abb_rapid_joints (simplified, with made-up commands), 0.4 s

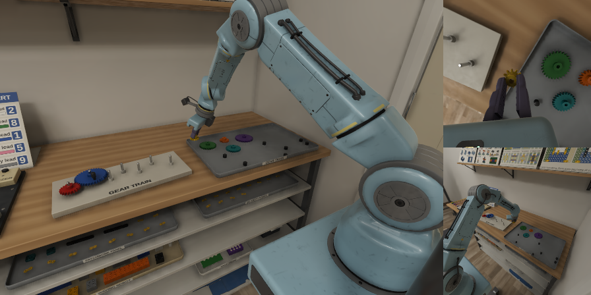R joints -19 48 -20 88 40 41 96, 693 117 106, 30 25 -92, 66 -75 1, 18. Torso joints 523. Camera -67 413 455, 79 -42 -45, -47 -88 1
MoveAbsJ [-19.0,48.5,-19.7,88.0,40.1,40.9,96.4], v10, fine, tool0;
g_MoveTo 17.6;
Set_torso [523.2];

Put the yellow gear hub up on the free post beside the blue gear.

MoveAbsJ [-27.7,49.2,-17.8,85.5,37.1,41.8,97.2], v300, fine, tool0;
g_MoveTo 0.0;
